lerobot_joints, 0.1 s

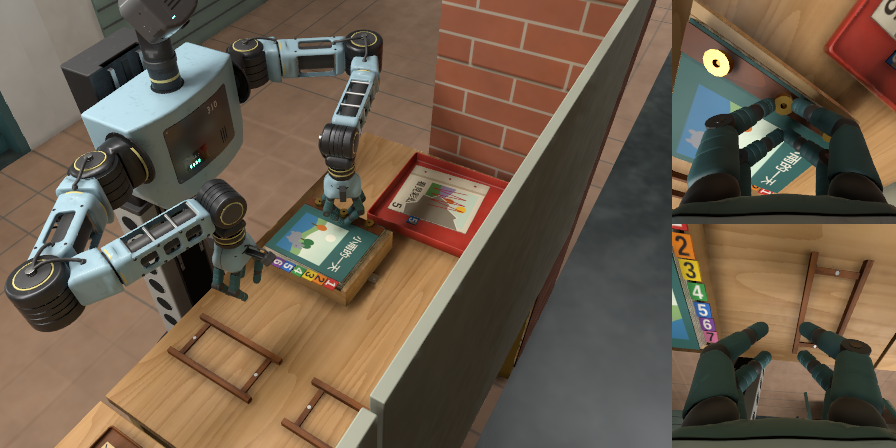R joints 95 66 -89 136 -84 93 -24, 341 -200 150, 0 0 -100, 8 -100 0, 31, tips 19 -24 131, 19 23 131, -19 24 131, -19 -23 131. L joints 90 42 -95 118 -93 86 107, 395 111 91, 0 1 -100, 86 52 0, 14, tips 19 15 130, 19 -16 130, -19 -6 127, -19 5 127. Torso joints 673. Base. Camera 901 -709 1048, -38 59 -71, 86 50 -5
{"right_j1.pos": 95.2, "right_j2.pos": 65.8, "right_j3.pos": -88.7, "right_j4.pos": 135.7, "right_j5.pos": -84.4, "right_j6.pos": 92.6, "right_j7.pos": -24.3, "right_grip.pos": 28, "right_thumb_x.pos": 18.9, "right_thumb_y.pos": -23.5, "right_thumb_z.pos": 131.1, "right_index_x.pos": 18.6, "right_index_y.pos": 23.5, "right_index_z.pos": 130.6, "right_middle_x.pos": -18.6, "right_middle_y.pos": 23.7, "right_middle_z.pos": 131.5, "right_ring_x.pos": -18.6, "right_ring_y.pos": -22.7, "right_ring_z.pos": 130.8, "left_j1.pos": 89.7, "left_j2.pos": 42.0, "left_j3.pos": -95.1, "left_j4.pos": 118.1, "left_j5.pos": -92.9, "left_j6.pos": 85.6, "left_j7.pos": 107.5, "left_grip.pos": 13, "left_thumb_x.pos": 18.7, "left_thumb_y.pos": 14.8, "left_thumb_z.pos": 129.7, "left_index_x.pos": 18.6, "left_index_y.pos": -15.7, "left_index_z.pos": 130.2, "left_middle_x.pos": -18.6, "left_middle_y.pos": -5.7, "left_middle_z.pos": 126.5, "left_ring_x.pos": -18.6, "left_ring_y.pos": 5.0, "left_ring_z.pos": 126.8, "t1.pos": 673.5, "forward.pos": 0.0, "left.pos": 0.0, "turn_left.pos": 0.0}

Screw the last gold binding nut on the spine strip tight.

{"right_j1.pos": 95.2, "right_j2.pos": 65.8, "right_j3.pos": -88.7, "right_j4.pos": 135.8, "right_j5.pos": -84.4, "right_j6.pos": 92.6, "right_j7.pos": -24.3, "right_grip.pos": 28, "right_thumb_x.pos": 18.9, "right_thumb_y.pos": -23.8, "right_thumb_z.pos": 130.7, "right_index_x.pos": 18.6, "right_index_y.pos": 23.0, "right_index_z.pos": 130.5, "right_middle_x.pos": -18.6, "right_middle_y.pos": 23.4, "right_middle_z.pos": 130.6, "right_ring_x.pos": -18.6, "right_ring_y.pos": -22.6, "right_ring_z.pos": 130.8, "left_j1.pos": 89.6, "left_j2.pos": 42.2, "left_j3.pos": -95.0, "left_j4.pos": 120.4, "left_j5.pos": -93.2, "left_j6.pos": 85.8, "left_j7.pos": 74.1, "left_grip.pos": 0, "left_thumb_x.pos": 18.6, "left_thumb_y.pos": -0.8, "left_thumb_z.pos": 123.3, "left_index_x.pos": 18.6, "left_index_y.pos": 11.6, "left_index_z.pos": 116.3, "left_middle_x.pos": -18.6, "left_middle_y.pos": 9.2, "left_middle_z.pos": 118.4, "left_ring_x.pos": -18.6, "left_ring_y.pos": -9.9, "left_ring_z.pos": 118.6, "t1.pos": 673.5, "forward.pos": 0.0, "left.pos": -0.2, "turn_left.pos": 0.0}
